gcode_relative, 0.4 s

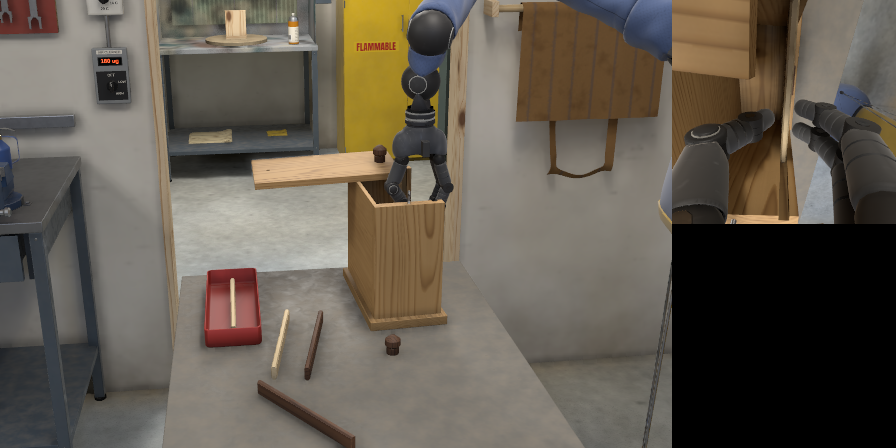R 635 -206 213, -1 -1 -100, -97 -26 1, 22, tips 0 -23 177, 15 22 178, -15 22 179. Base. Camera 669 1509 797, 8 -94 -34, -100 -8 -1

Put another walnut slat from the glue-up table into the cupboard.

G91 G1 X45.8 Y43.1 Z61.8 A0.2 B0.0 C-1.9 S22.1
